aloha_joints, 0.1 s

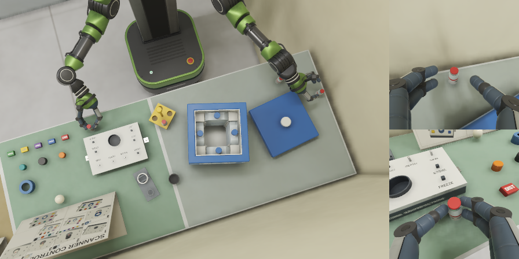R joints 43 -7 100 61 -73 36, 522 -441 41, 77 -27 -58, -33 -95 0, 17, tips 0 -17 145, 12 16 146, -12 18 146. L joints 22 17 78 -9 -29 122, 664 556 91, 27 80 -54, 95 -32 0, 50, tips 0 34 145, 12 -33 147, -12 -33 147. Torso joints 607. Base. Camera 858 -70 1350, -14 5 -99, 30 96 1
[0.376, 0.293, 1.363, -0.158, -0.512, 2.136, 0.40, 0.000, 0.034, 0.145, 0.012, -0.033, 0.147, -0.012, -0.033, 0.147, 0.748, -0.124, 1.743, 1.070, -1.277, 0.634, 0.13, 0.000, -0.017, 0.145, 0.012, 0.016, 0.146, -0.012, 0.018, 0.146, 0.607, 0.000, 0.000, 0.000]

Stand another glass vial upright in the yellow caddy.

[0.376, 0.292, 1.363, -0.158, -0.512, 2.136, 0.40, 0.000, 0.034, 0.146, 0.012, -0.034, 0.147, -0.012, -0.033, 0.146, 0.748, -0.126, 1.767, 1.064, -1.287, 0.653, 0.02, 0.000, -0.011, 0.142, 0.012, 0.011, 0.145, -0.012, 0.012, 0.144, 0.607, 0.000, 0.000, 0.000]
